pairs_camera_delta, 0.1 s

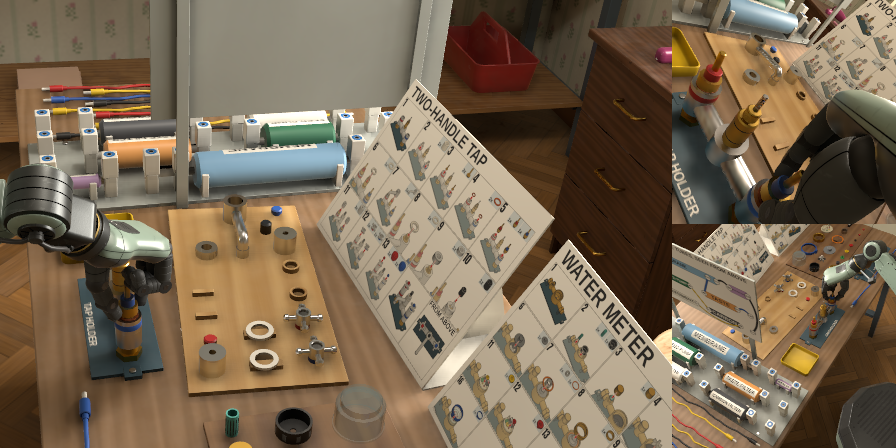R -277 104 1309, -6 81 58, 66 -41 63, 12, tips 21 33 149, 21 76 151, 8 54 84, -13 50 74. Base. Camera 929, 9 -83 -55

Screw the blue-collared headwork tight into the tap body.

position x=+0 y=+0 z=+0 grip=+3 thumb thumb_x=-5 thumb_y=-2 thumb_z=+0 index index_x=+4 index_y=+3 index_z=+0 middle middle_x=+0 middle_y=+0 middle_z=+0 ring ring_x=+0 ring_y=+0 ring_z=+0 | base forward=+0 left=+0 turn_left=+0.0
